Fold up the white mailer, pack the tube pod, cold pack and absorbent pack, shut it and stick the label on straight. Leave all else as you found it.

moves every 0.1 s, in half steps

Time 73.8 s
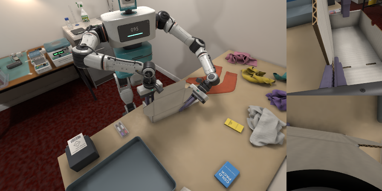C545 R499651373500600499409499458022e427567381 L543665375427560467458500591003e587608471

hold
L499502498500500500530
R496544501
hold
hold
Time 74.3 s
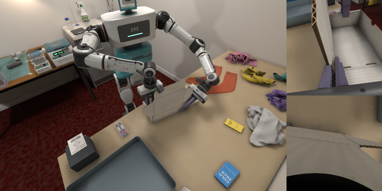C545 R499651373499600498409498458022e428567382 L543665376427560466458500591017e587608471

hold
hold
R498542501 L508502500
R498526501e494508499 L536494511
R498510501e488498499 L564488524502498500500
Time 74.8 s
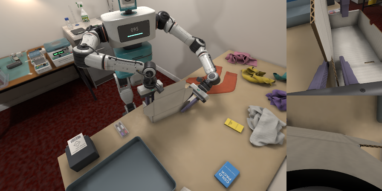C545 R499651373499600499409498458022e428566382 L546664377427560466458500591033e588608472

R498498501e488494499 L579488530506496500500
R498490501 L580492533509494498500
R500484502 L579492530513490497500
R500484502497500497500 L574496527519484499500
R492492500480500491500 L552500513527474501500
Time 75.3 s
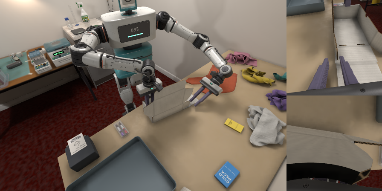C545 R499648373500600499409500458022e426564381 L568662386431564467450491586033e594603479

R483498496461500484500 L526502503534464504500
R478502497453500480500 L513502497538458504500e511478505
R482510498456500479500 L512502495538458504500e510476501
R494534492471500484500 L512502495538458505500
R504556484485500492500 L511502497540458506500
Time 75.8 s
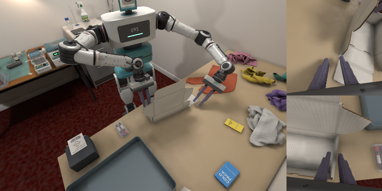C545 R494651372517592464409500458022e415561381 L573662386441573466424463553033e597598480

R507568481 L509502496540458504500
R506564483e517536498 L507502498538458504500
R505538489e515518500 L509502498538458505500e499484481
R501512496 L509502498538458505500
L500500494538456505500
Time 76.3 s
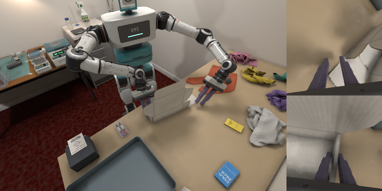C545 R496664369518591462409500458022e418569381 L576662385449582473415448502033e596593475

L484504490536458503500
L458500479531462502500
L436500476522470502500
L455500482510482501500
hold
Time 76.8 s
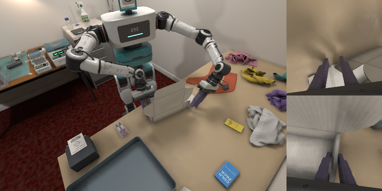C545 R496664369518591462409500458022e418569381 L566663380455587479421450464033e594592468

L500500500
hold
R500500500500500500478
R498500500 L496500501
R496500501500502500500 L493500504500502500500
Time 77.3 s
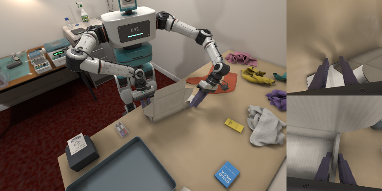C545 R496664369518591462409500458022e418569381 L565663380455587479421450464033e594592468

L493502511
L494502515499500498500
L495500521497498495500
R500502500 L491500527496498493500
R500506500 L484500531494498490500e521484538
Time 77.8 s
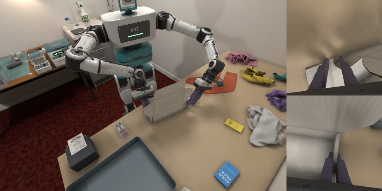C545 R495664369518591462409500458009e418569381 L563663386459588476419453465033e597591475

R500512500 L476502531492496490500
L466502527492496490500
L458502520493498488500
L452502509493498488500
L452502496492498490500
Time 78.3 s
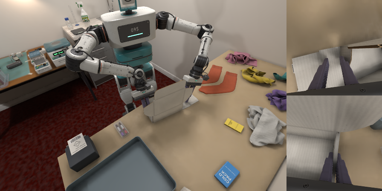C545 R496664369518590461409500458009e418569381 L552663391471590467415460465033e600589481

L457502489492498490500
L465500483491498487500
L469500476491498487500
L472500470492496490500
L481500468496498493500
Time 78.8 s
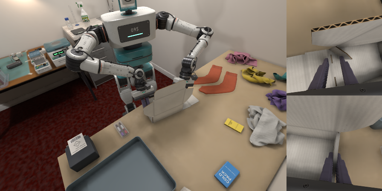C545 R496664369518590461409500459009e418569381 L543663385482590460412467465032e597590474

L487500468498500493500
L495502470
L502502482
L521500522504502507500
L542500564510504517500e535484567
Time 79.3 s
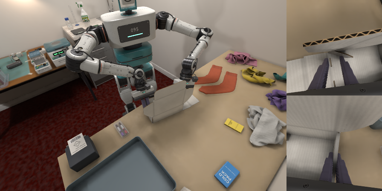C545 R496664368518590461409500459009e418569381 L544663382482590461412468466033e596591472

L556502580518504519500e537478575
L562504582525506517500
L555502584528506513500
L543502591527506509500
L515502595518504502500
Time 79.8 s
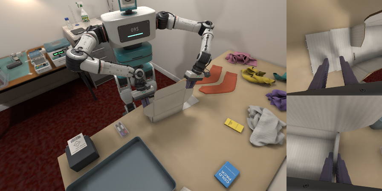C545 R496664369518590461409500459009e418569381 L558663409467593482415463462033e602586489

L484502597511502497500
L466504594505500495500
L456504577503500495500
L442504526503500495500e498502483
L438506474505500495500e491516432
